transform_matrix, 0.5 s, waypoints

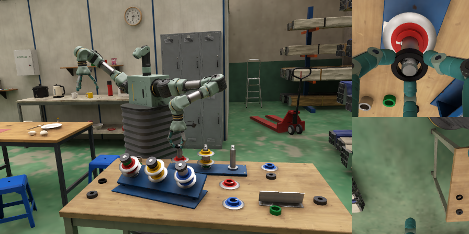R 373 -256 463, 0 0 -100, 0 100 0, 142, tips 0 -82 147, 71 41 147, -71 41 147. L 196 481 150, 0 0 -100, 21 98 0, 39, tips 0 26 146, 24 -14 145, -24 -14 146. Base. Camera 1230 1572 647, -67 -71 -21, -72 69 -5
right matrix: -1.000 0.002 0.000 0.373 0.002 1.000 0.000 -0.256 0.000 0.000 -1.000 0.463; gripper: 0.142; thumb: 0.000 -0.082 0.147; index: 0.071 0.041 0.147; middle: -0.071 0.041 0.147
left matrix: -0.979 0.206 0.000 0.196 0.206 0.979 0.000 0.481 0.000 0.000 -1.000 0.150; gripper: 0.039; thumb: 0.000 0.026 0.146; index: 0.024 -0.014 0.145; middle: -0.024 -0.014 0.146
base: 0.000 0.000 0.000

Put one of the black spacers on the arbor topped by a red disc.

left matrix: -0.979 0.206 -0.001 0.195 0.206 0.979 0.001 0.482 0.001 0.001 -1.000 0.129; gripper: 0.024; thumb: 0.000 0.003 0.135; index: -0.004 0.001 0.129; middle: 0.004 0.003 0.130
